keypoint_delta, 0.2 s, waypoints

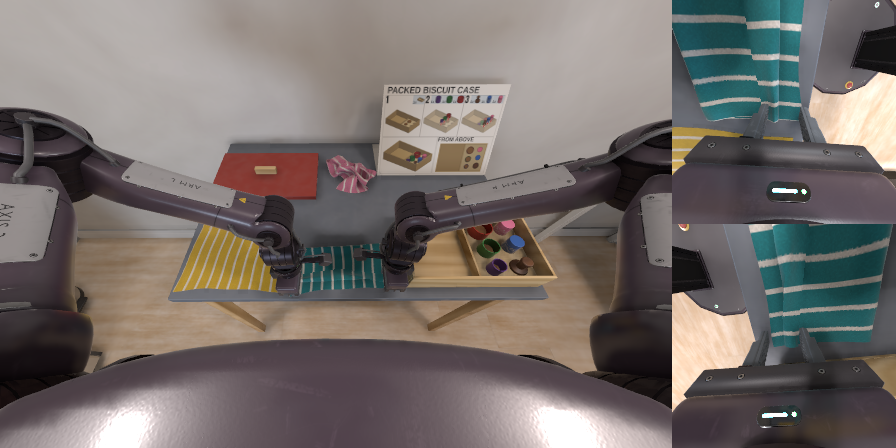R 140 608 217, 0 100 0, 2 0 100, 44. L -109 607 207, 0 100 0, -2 0 -100, 44. Base. Head 0 56. Camera 625, 0 83 56, 100 0 0

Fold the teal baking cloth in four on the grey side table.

R500500499 L500501499 B500500500
